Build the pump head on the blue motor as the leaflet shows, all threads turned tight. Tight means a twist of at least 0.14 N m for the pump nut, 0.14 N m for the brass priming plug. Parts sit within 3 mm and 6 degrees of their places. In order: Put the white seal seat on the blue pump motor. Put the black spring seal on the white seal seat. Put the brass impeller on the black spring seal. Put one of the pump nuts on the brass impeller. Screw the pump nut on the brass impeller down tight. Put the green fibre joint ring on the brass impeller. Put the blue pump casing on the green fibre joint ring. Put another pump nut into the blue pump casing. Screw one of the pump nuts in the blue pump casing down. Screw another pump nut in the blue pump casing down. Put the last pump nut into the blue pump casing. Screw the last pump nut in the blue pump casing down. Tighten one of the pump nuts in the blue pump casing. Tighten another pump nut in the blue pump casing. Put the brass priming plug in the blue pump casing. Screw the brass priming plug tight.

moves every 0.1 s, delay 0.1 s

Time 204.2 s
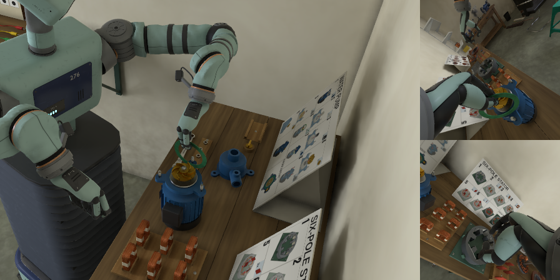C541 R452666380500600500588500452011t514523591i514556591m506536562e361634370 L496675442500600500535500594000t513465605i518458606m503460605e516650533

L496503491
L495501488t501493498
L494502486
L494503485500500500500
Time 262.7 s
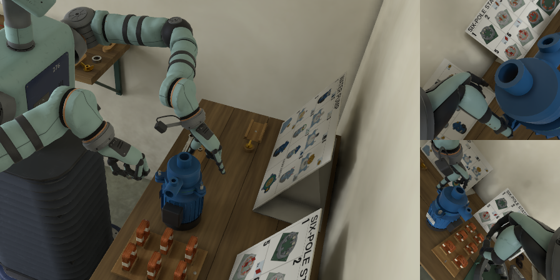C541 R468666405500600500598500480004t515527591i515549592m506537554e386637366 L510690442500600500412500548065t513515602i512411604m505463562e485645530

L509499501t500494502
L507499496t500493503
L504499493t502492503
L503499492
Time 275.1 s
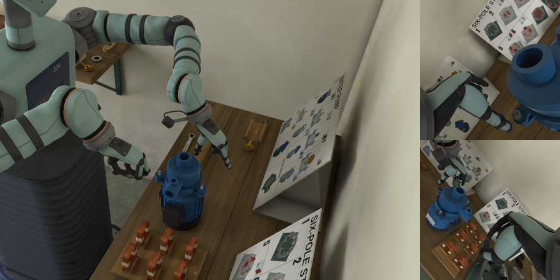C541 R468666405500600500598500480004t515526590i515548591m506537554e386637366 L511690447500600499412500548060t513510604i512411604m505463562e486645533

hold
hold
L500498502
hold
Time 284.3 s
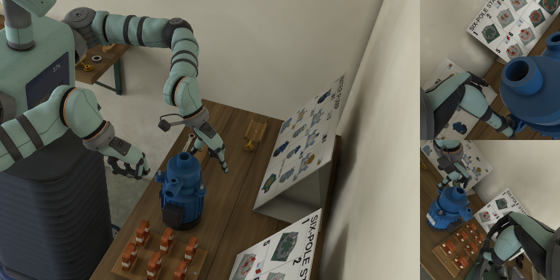C541 R468666405500600500598500480004t515526590i515548591m506537554e386637366 L512690443500600499412500548066t513516601i512411604m505463562e485647529

L504499493t500491503
L504499492t503491503
L504498495t504493503
L500497513t503499501
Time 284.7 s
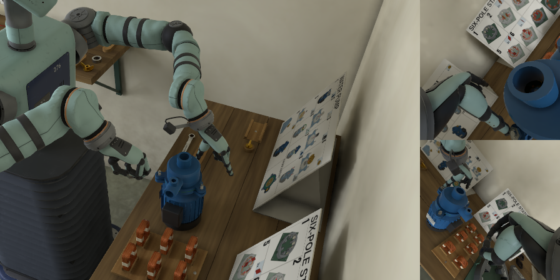C541 R468666405500600500598500480004t515526590i515548591m506537554e386637366 L515690440499600500412500548057t511507604i512411604m505463562e484647526

L494498528t501503499
L485498521t500504499
L478498505e499492502
L483499498e498494495
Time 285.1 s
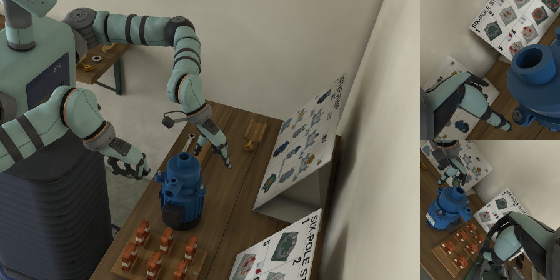C541 R468666405500600500598500480004t515526590i515548591m506537554e386637366 L511690447500600499412501548059t513509604i512411604m505463562e486645533

L493499498
hold
hold
hold
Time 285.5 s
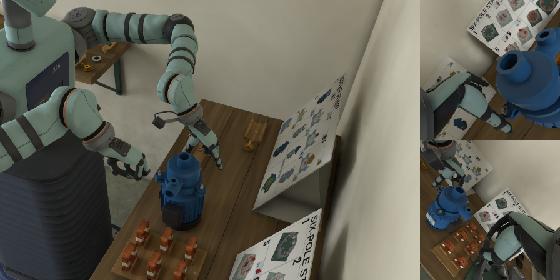C541 R468666404500600500598500480004t515526590i515548591m506537554e386637366 L508690445500600500412500548060t513510603i512411604m505463562e485645533

hold
L498498494
L498498487
L502499491
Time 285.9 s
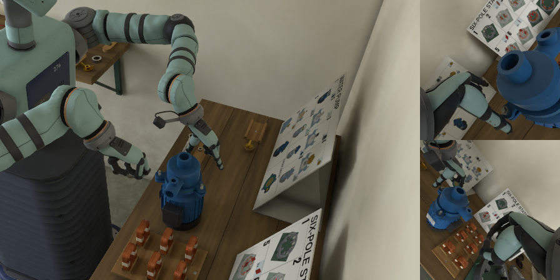C541 R468666405500600500598500480004t515526590i515548591m506537554e386637366 L508690444500600499412500548060t513510603i512411604m505463562e485645530

L507499499
L508498504
L508498506
L509499504
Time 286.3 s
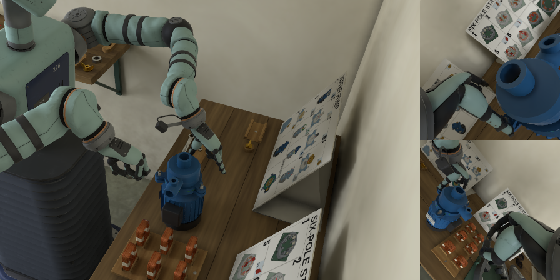C541 R468666405500600500598500480004t515526590i515548591m506537554e386637366 L510690442500600499412500548065t515514602i512411604m505463562e485646530

L509499500t496494502
L506499496t497492503
L504500494t499491503
L504500493t502490503
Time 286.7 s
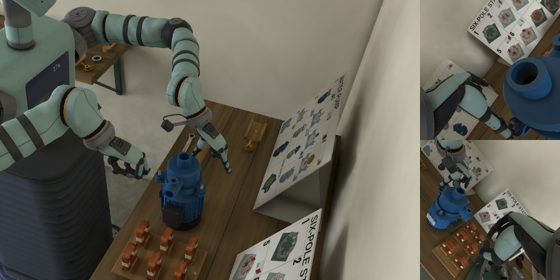C541 R468666405500600500598500480004t515526590i515548591m506537554e386637366 L513689442499600500412500548065t509515601i512411604m505463562e484646528

L504499495500500499500t504491503
L500498512t505496502
L494498527t502503500
L484498514t501504499
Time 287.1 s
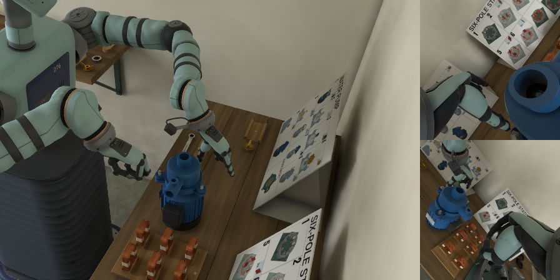C541 R468666404500600500598500480004t515526590i515548591m506537554e386637366 L514690443500600500412500548056t512506605i512411604m505463562e485646532

L477498492t500504499
L487499488
L502499496
L508499503
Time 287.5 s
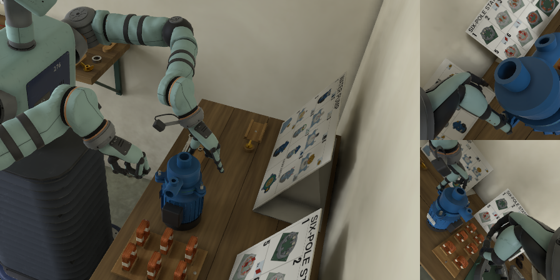C541 R468666405500600500598500480004t515526590i515548591m506537554e386637366 L509690442500600500412500548061t513511603i512411604m505463562e485645529

L508499506
L509498504
L509498500t498494502
L506499496t498492503
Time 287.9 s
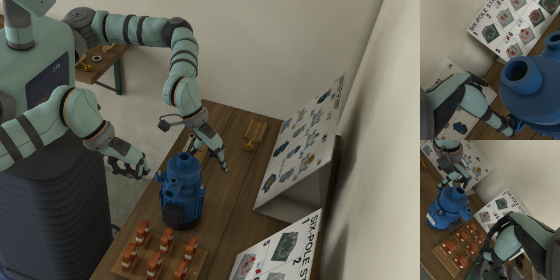C541 R468666405500600500598500480004t515526590i515548591m506537554e386637366 L512689443500600500412500548067t513516601i512411604m505463562e485646529

L504500494t500491503
L504499493t502492503
L503499495t504494502
L500498513t503500500
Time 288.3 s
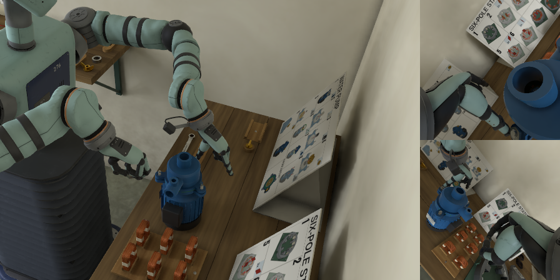C541 R468666405500600500598500480004t515526590i515548591m506537554e386637366 L515690440500600500412500548058t511508604i512411604m505463562e484647526

L494498528t501503499
L485498521t500504499
L478498505
L484499498
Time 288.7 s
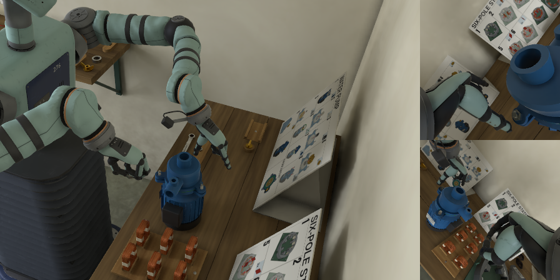C541 R468666405500600500598500480004t515526590i515548591m506537554e386637366 L510690447500600499412501548060t513510603i512411604m505463562e486645533

L493499498
hold
hold
hold
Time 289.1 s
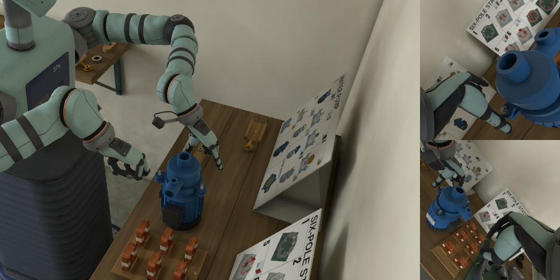C541 R468666404500600500598500480004t515526590i515548591m506537554e386637366 L508690445500600500412500548060t513510603i512411604m505463562e485645533

hold
L499486501
R499499501500499500500 L499473501
R500499504500493500500 L499461506
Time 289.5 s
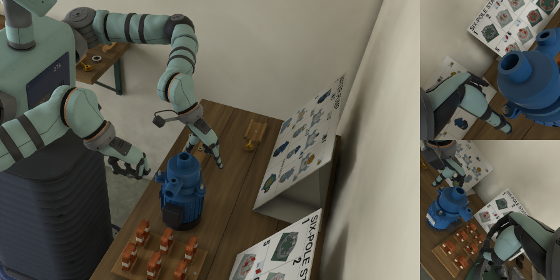C541 R468666405500600500598500480004t515526590i515548591m506537554e386637366 L508686446500600500412500548060t513510603i512411604m505463562e485642533

R502499507500486500500 L500452514
R503499511500483500500 L500457525
R504500514500482500500 L500469536500499500500
R506500515500482500500 L501482546
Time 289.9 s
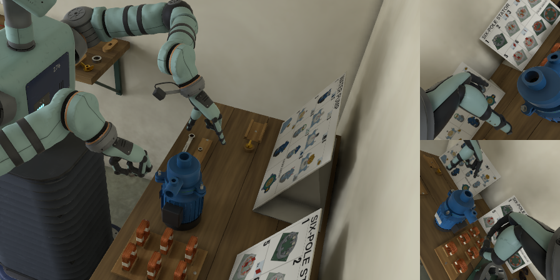C541 R469666408500600500600500501004t515526590i515548591m506537554e387639366 L508668453501600500412501548060t513510603i512411604m505463562e484633542

R506501514500483500500 L502492553
R505500514500483499500 L502497556501499501500
R504500513500483499500 L501499557
R504501513500483500500 L500499557
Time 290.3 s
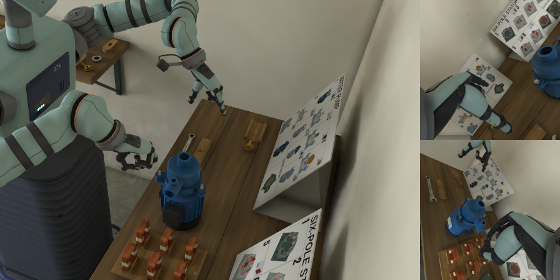C541 R472667414500600500596500528004t515526590i515548591m506537554e392643366 L508665476501600499412501547060t513510603i512411604m505463562e482632565

R504501513500483500500 L501499556
R505502513500483500500 L501500556501499501500
R505502513500483500500 L501500555
R504502513500483500500 L501499549
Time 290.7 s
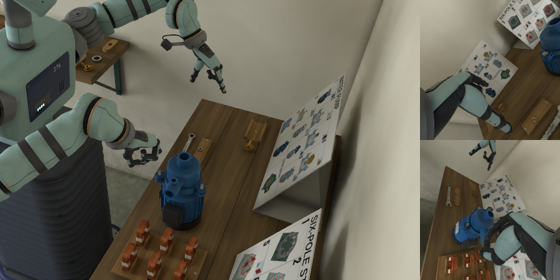C541 R475668419500600500585500552004t515526590i515548591m506537554e398646367 L509665501501600499411501546060t513510603i512411604m505463562e473634588

R504502513501483500500 L500499541501499501500
R504503512501483500500 L500500524
R504504511500483500500 L499499507
R505504510500483500500
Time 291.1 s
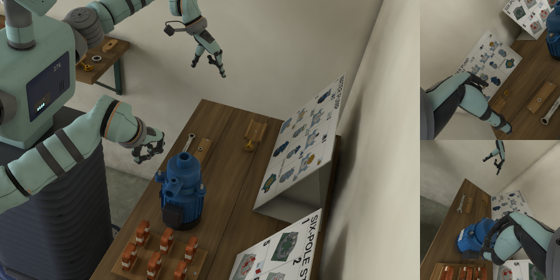C541 R477670425500600500568500573004t515526590i515548591m506537554e405651370 L509665515500600500411500546060t513510603i512411604m505463562e467634596

R505504511500483500500
R503505511500483500500
R503506511500483499500
R503507511500483499500
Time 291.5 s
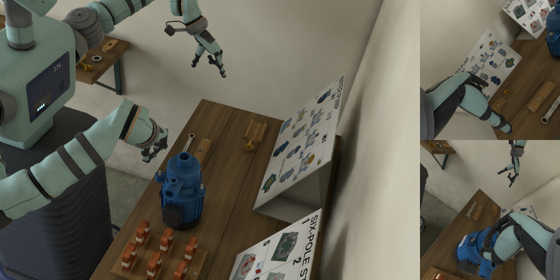C541 R479673430500600500546500589004t515526590i515548591m506537554e412654373 L509665515500600500411500546060t513510603i512411604m505463562e467634596

R502508509500483500500
R502509506500483500500
R501511505500484500500
R500512503500490500500
